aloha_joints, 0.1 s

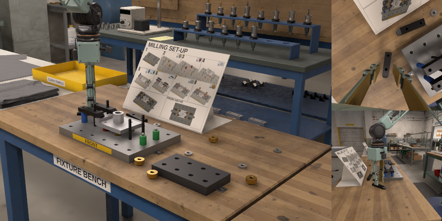R joints -18 56 74 0 50 59, 935 294 907, 0 0 -100, -65 -76 0, 48. Torso joints 159. Camera -124 -1056 1436, 70 63 -32, 67 -74 1
[-0.315, 0.978, 1.292, -0.003, 0.877, 1.022, 0.28, 0.159]

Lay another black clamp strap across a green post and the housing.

[-0.314, 0.995, 1.296, -0.003, 0.855, 1.022, 0.28, 0.159]
